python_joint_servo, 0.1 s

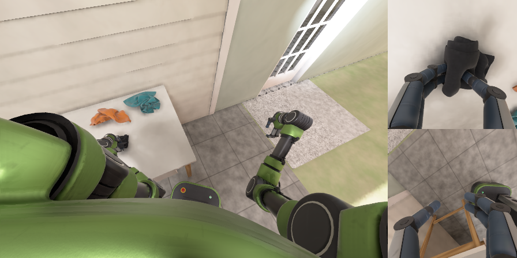R joints 19 12 107 17 -82 156, 561 -349 946, 0 0 -100, -99 -15 0, 45, tips 0 -32 145, 12 31 147, -12 31 147. L joints 68 -9 107 33 -62 134, 296 568 827, 13 7 -99, 88 45 15, 26, tips 0 25 146, 12 -17 147, -12 -18 147. Torso joints 658. Base. Camera 96 14 1645, 47 11 -88, 22 -97 0
right.servo_j([0.324, 0.203, 1.865, 0.297, -1.431, 2.725])
right.gripper.move(0.045)
right.move_thumb(0.000, -0.032, 0.145)
right.move_index(0.012, 0.031, 0.147)
right.move_middle(-0.012, 0.031, 0.147)
left.servo_j([1.181, -0.155, 1.876, 0.578, -1.084, 2.332])
left.gripper.move(0.026)
left.move_thumb(0.000, 0.025, 0.146)
left.move_index(0.012, -0.017, 0.147)
left.move_middle(-0.012, -0.018, 0.147)
torso.move(0.658)
base.move(0.000, 0.000, 0.000)

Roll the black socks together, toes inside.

right.move_thumb(0.000, -0.032, 0.146)
right.move_index(0.012, 0.030, 0.147)
right.move_middle(-0.012, 0.030, 0.147)
left.servo_j([1.173, -0.147, 1.864, 0.572, -1.080, 2.339])
left.gripper.move(0.008)
left.move_thumb(0.000, 0.025, 0.145)
left.move_index(0.012, -0.011, 0.146)
left.move_middle(-0.012, -0.011, 0.146)
